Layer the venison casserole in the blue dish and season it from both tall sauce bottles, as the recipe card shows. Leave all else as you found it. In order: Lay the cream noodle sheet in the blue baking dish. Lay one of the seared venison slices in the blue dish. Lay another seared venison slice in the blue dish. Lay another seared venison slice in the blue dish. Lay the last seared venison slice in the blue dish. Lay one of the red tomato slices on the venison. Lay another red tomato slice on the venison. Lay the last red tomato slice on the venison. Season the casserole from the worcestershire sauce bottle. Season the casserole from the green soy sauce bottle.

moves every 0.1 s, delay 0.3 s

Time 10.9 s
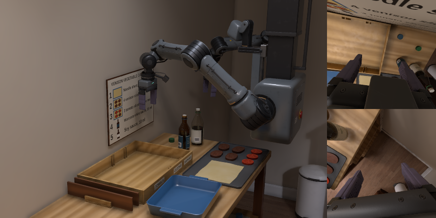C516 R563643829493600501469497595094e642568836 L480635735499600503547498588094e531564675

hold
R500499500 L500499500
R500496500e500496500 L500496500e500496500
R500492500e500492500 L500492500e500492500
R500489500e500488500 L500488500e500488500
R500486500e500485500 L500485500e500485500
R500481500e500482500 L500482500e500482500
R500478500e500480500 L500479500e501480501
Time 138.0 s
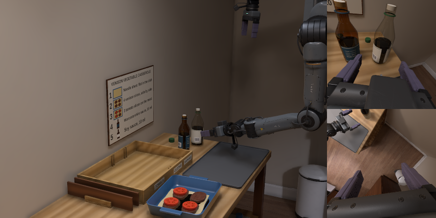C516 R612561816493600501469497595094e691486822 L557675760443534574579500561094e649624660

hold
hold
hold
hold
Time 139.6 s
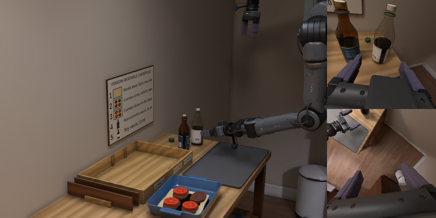C516 R612561816493600501469497595094e691486822 L557675760443534574579500561094e649624660

hold
hold
hold
hold
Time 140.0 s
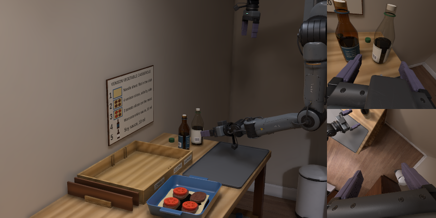C516 R612561816493600501469497595094e691486822 L557675760443534574579500561094e649624660

hold
hold
hold
hold
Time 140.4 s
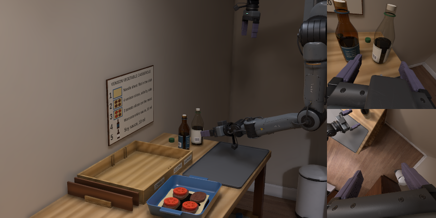C516 R612561816493600501469497595094e691486822 L557675760443534574579500561094e649624660

hold
hold
hold
hold
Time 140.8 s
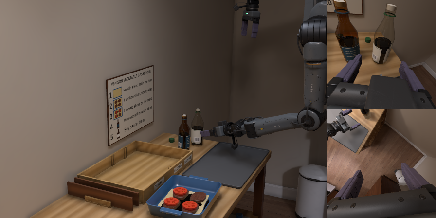C516 R612561816493600501469497595094e691486822 L557675760443534574579500561094e649624660

hold
hold
hold
hold
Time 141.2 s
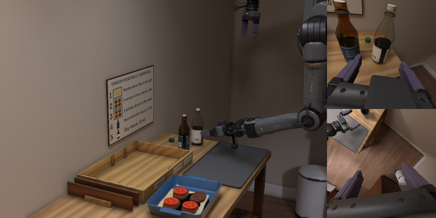C516 R612561816493600501469497595094e691486822 L557675760443534574579500561094e649624660

hold
hold
hold
hold
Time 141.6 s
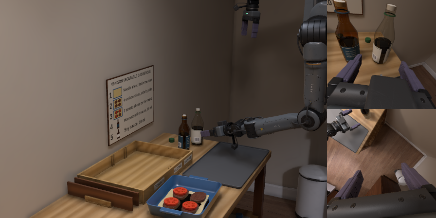C516 R612561816493600501469497595094e691486822 L557675760443534574579500561094e649624660

hold
hold
hold
hold
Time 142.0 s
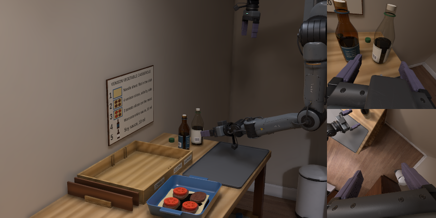C516 R612561816493600501469497595094e691486822 L557675760443534574579500561094e649624660

hold
hold
hold
hold
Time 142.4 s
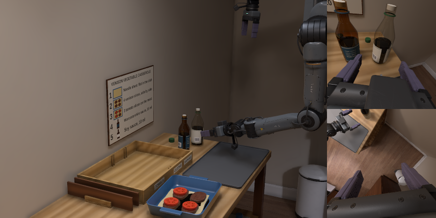C516 R612561816493600501469497595094e691486822 L557675760443534574579500561094e649624660

hold
hold
hold
hold
